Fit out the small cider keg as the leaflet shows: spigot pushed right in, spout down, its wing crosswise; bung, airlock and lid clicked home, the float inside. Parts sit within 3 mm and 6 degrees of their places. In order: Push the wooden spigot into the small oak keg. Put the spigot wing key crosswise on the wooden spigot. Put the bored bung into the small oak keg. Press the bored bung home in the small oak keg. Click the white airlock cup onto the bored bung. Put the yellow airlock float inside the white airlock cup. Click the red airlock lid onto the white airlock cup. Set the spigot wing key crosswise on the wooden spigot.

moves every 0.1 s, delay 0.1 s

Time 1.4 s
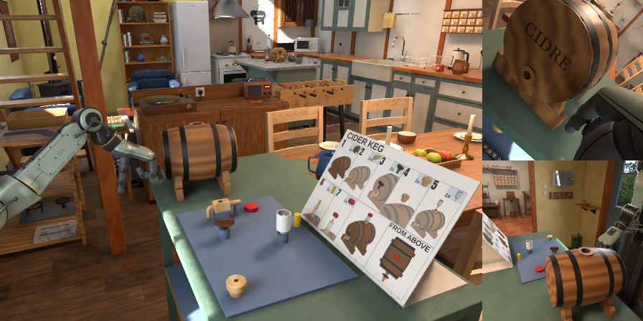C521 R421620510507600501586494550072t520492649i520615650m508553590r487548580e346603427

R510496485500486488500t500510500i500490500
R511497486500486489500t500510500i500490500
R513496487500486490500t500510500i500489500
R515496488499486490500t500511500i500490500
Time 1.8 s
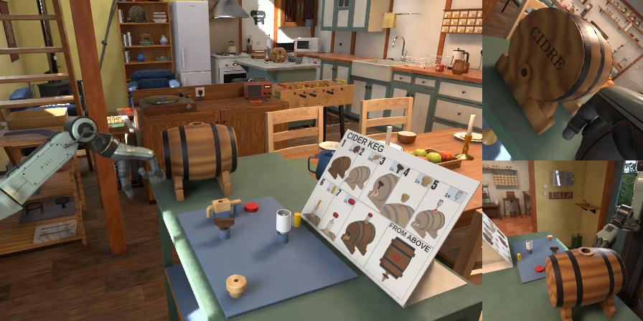C521 R425619504521598503574482565055t520504649i520604650m508553590r487548580e340602422

R517496489498485491500t500511500i500495500
R519496490498485491500t500510500i500495500
R521496490498485491500t500503500i500494500m500500499r500500499
R522496491497485492500t501516498i502479497m500500496r500500497
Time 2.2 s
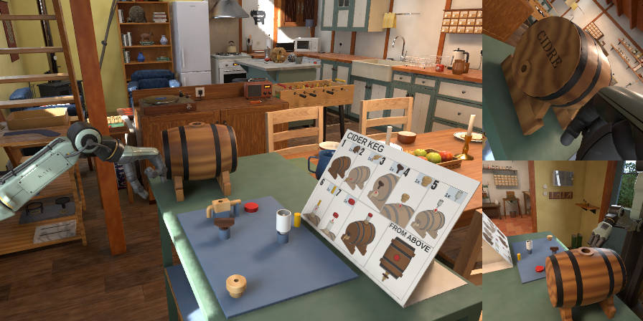C521 R433617499534594507554474580037t520517649i520595650m508553590r487548580e336602422

R524495493496485492500t499500500i500499500m500499500r500501500
R525496494495485493500t500504500i500499500m500500501r500500501
R527495494495484493500t499495501i498510501
R529495495495484494500i499505500
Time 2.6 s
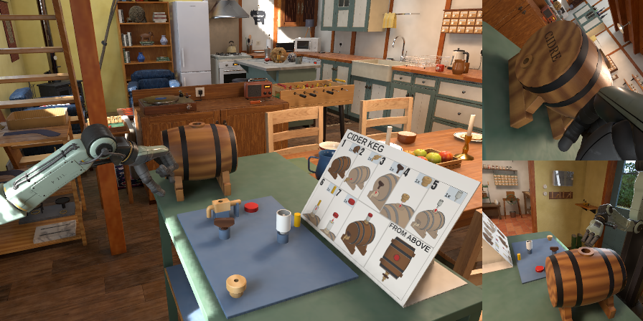C521 R445614496543589512527475593027t519523649i520587650m508552589r487548580e345603429

R530495496494485495500
R530495497493485495500
R530495497493485495500
R531495497494485495500
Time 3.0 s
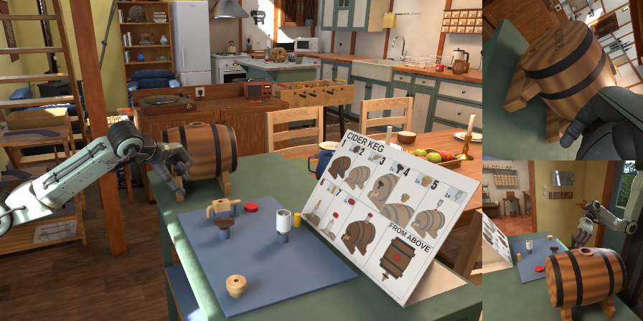C521 R459612494548587515502482598032t519521649i520592650m508553589r487548580e363601434

R531495497494484495500
R530495497494484494500
R530498497494485494500
R530504498494486495500
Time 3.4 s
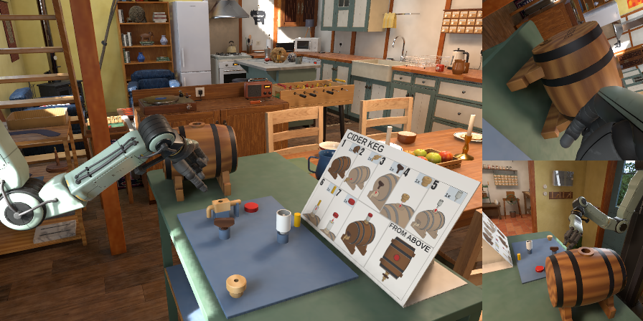C521 R472610493551584519477492597032t519521649i520592650m508553589r487548580e380597437

R523512498495489496500
R513519499497494498500
R505517499499497499500
hold
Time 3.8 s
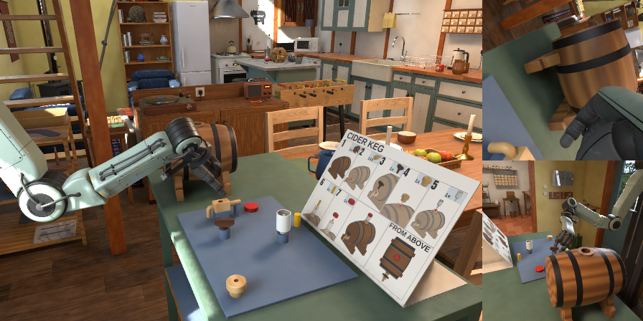C521 R481616492552583521463499593032t519521649i520592650m508553589r487548580e387595438

R499501500
hold
Rt501501499
R501505501t501502499i500499500
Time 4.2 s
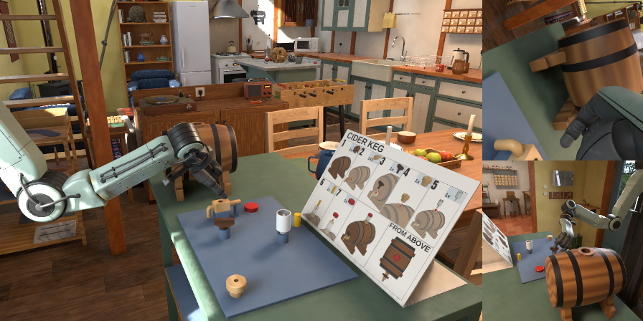C521 R481617492552582522462500593032t519521649i520592650m508553589r487548580e387595438

R501512501499500500500t500501500i500500501
R501517501t500502500i500497500
R501518501t500502500
R501518501t501507499i501492499m500500498r500501497
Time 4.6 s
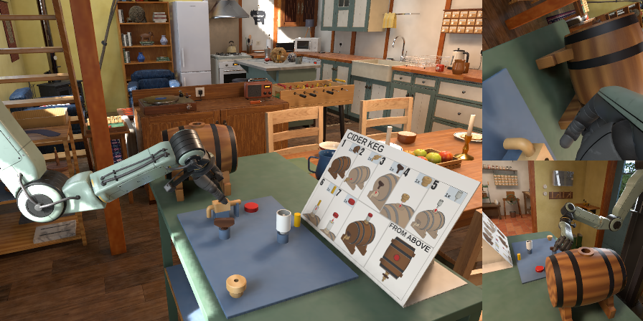C521 R482624493552583521462500593028t520524648i520590650m508553589r487548580e386595438

R500518500t500502500i500497500m500500501r500501500
R499513500t500503500i500497500m500500501
R500505500t500507499i500492499m500500497r500500498
Rt499499500i499500500m500500501r500499501
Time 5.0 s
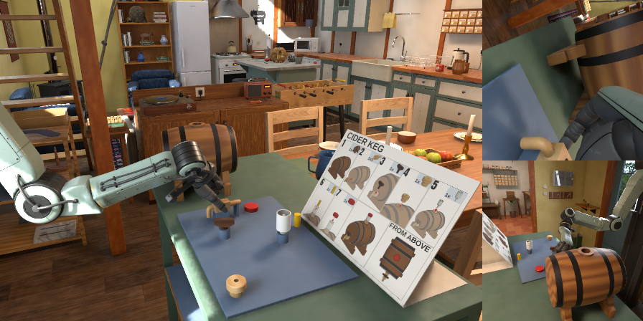C521 R482629493552583521462500593020t520529648i520584650m508552588r487549579e385595438

Ri499501501m500500501r500499501
Rt500499501i500500501
Rt500503501i501495500
Ri501493500
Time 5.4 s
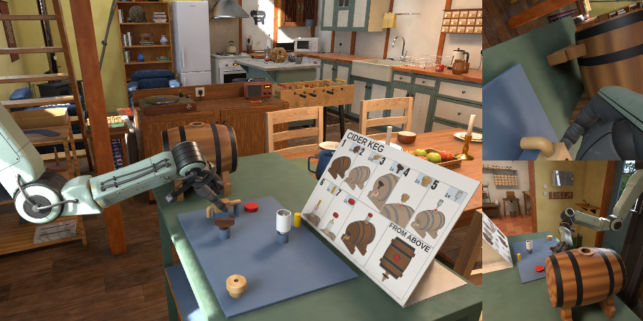C521 R482629493552583521462500593020t520529649i520583650m508552589r487548580e385595438

Rt500505500i501494500
Rt500505500i501494500
Rt500505500i501494500
Rt500501499i500498499
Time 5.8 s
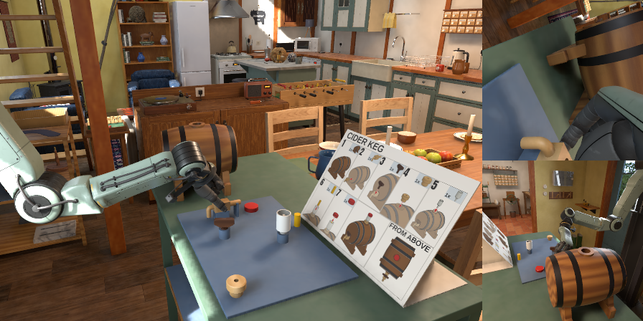C521 R482629493552583521462500593013t520533649i521577651m508552589r487548580e385595438

Rt500506498i500493498m500500499r500500499
Rt501512497i501488496m500500496r500500496
Rt501515497i502486496
R500494500m500500496r500500496
R500484500t501514496i502486496m500500496r500500497
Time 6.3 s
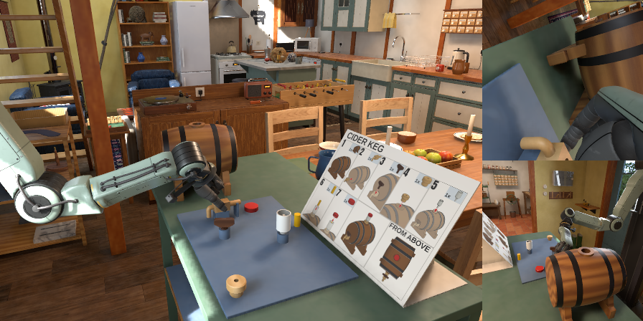C521 R482628493552583521462500593011t520534649i521575650m508552585r487548576e385595438

R500479500m500500496r500500497
R500480500m500500496r500501497
R500487500m500500496r500501497
R500494500
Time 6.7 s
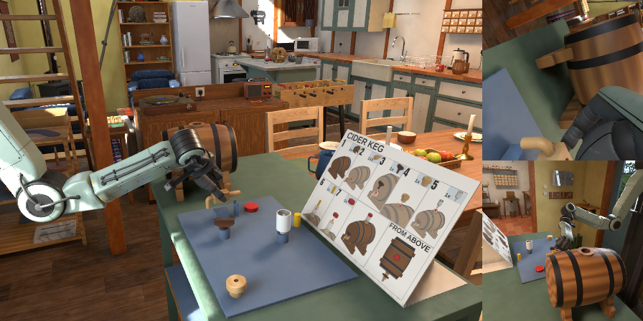C521 R482620493552583521462501593011t520534648i521576650m508553580r487549572e387595438

Rm500500497r500501497
hold
Rm500501498r500501498
R497491501
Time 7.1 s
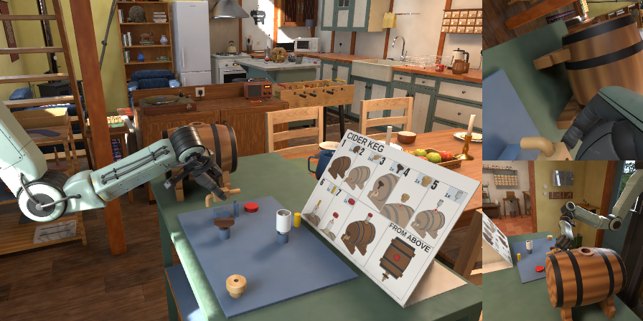C521 R482620493552583521462500593011t520534648i521576650m508553577r487550569e387595438

R491478503501500499500m500501499r500502499
R477479507502501498500
R460492512503501497500
R451503516504502497500
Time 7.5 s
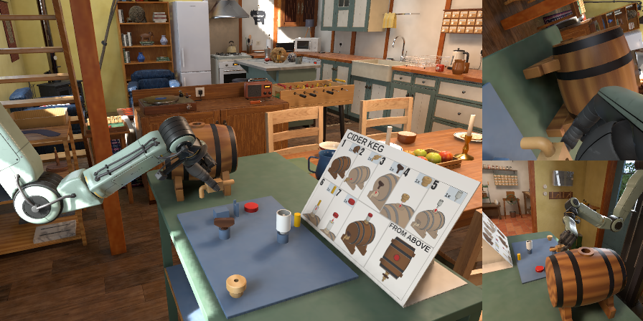C521 R472613496555581522463499593012t519534648i521576650m508554576r487552568e379598438

R448509517505502497500
R449511517505502497500
R450511518504502497500
R450511519504502498500
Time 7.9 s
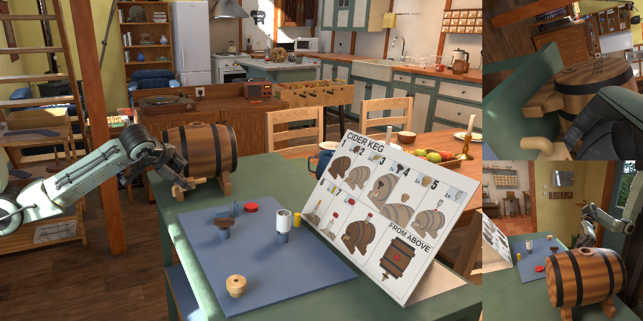C521 R450617504560576525467495594012t519534648i521576650m508554576r487552568e355602433

R450510519504501498500
R450509520503501498500
R451508522503502499500
R454506523
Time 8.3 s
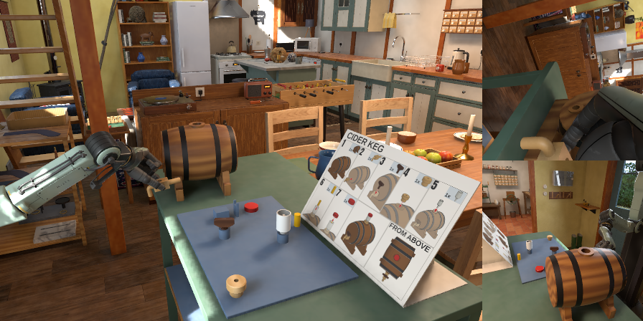C521 R431620512562574526469492595012t519534648i521576650m508554576r487552568e341602426

R459504523501501500500
R463502525500502501500
R468498530498501503500
R472494534496501505500
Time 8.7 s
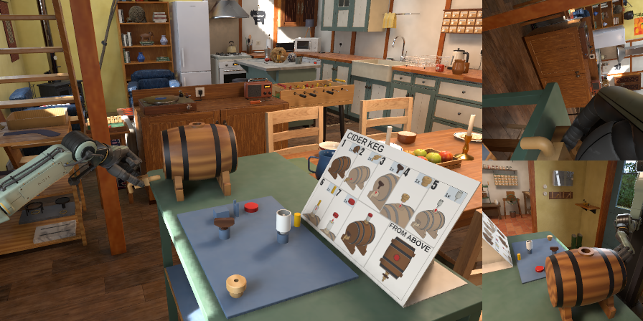C521 R411621525562575523473493596012t519534648i521576650m508554576r487552568e338601417

R480492538495501507500
R490492541494501508500
R503497533495501506500
R514503519497500503500
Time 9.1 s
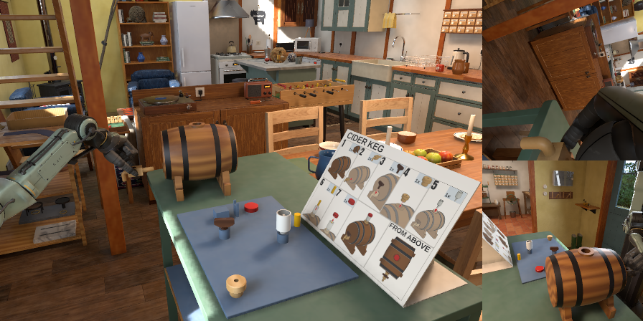C521 R407619541555582515476499597012t519534648i521576650m508554576r487552568e349603433

R514503507
R506500501
hold
hold
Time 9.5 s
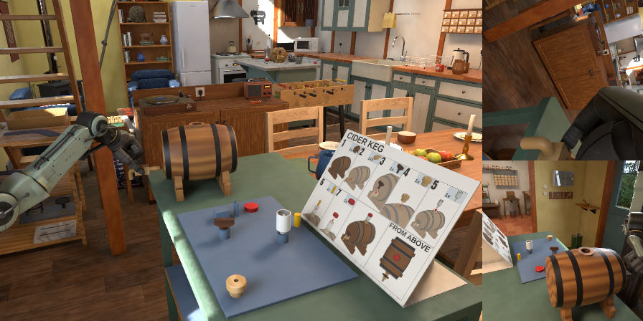C521 R410620542554583515475499597012t519534648i521576650m508554576r487552568e351602436

hold
R502500500
R503500500
R504500500
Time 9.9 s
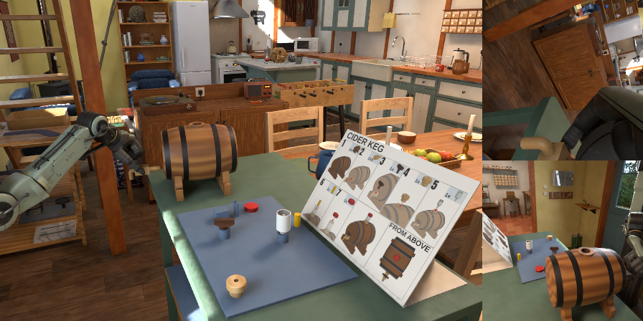C521 R411620543554583515475499597012t519534648i521576650m508554576r487552568e351602436

R504500500
R504500501
R504499501
R504499501
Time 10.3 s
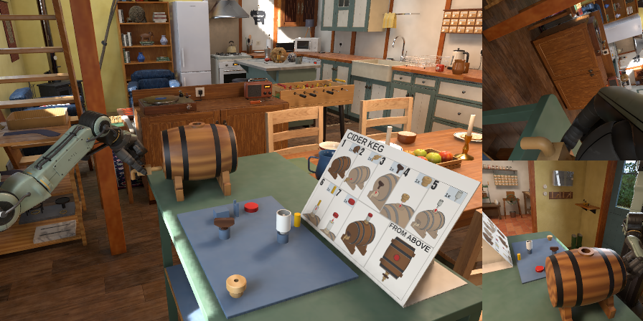C521 R412620543554583515475499597012t519534648i521576650m508554576r487552568e352602437

R504500501
R505500501
R505499502500501500500
R505500502
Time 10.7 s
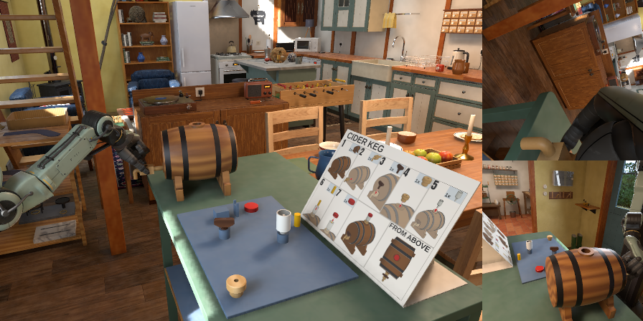C521 R415620543554583515476499597012t519534648i521576650m508554576r487552568e353602439

R505500501
R505500501
R505500501
R506499501
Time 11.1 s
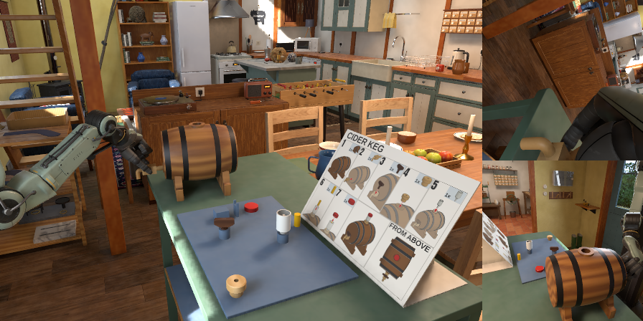C521 R417620544554583514476499597012t519534648i521576650m508554576r487552568e354602440

R506499501
R506500501
R505500501
R505500501
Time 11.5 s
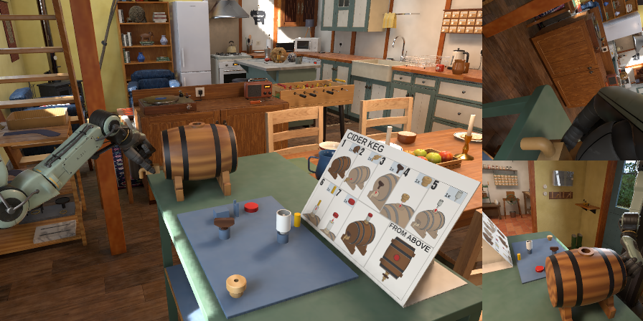C521 R419620545554583514476499597012t519534648i521576650m508554576r487552568e355602441

R505500501
R505500501
R506499501
R506499501
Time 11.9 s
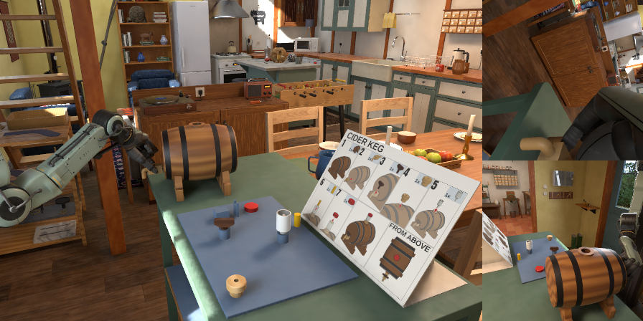C521 R422620545554583514476499597012t519534648i521576650m508554576r487552568e356602443

R506500501
R505500501
R499500499
hold
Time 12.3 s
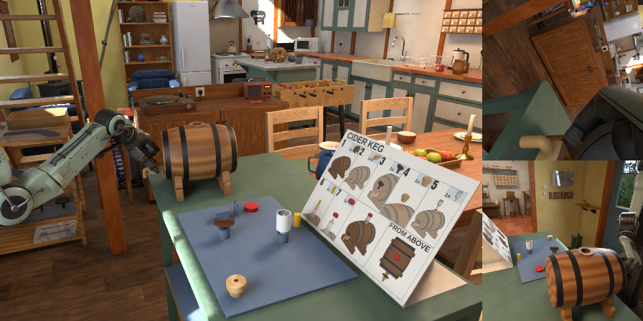C521 R422620545555583514476499597012t520534648i521576650m508554576r487552568e357602443

hold
hold
hold
R501500500
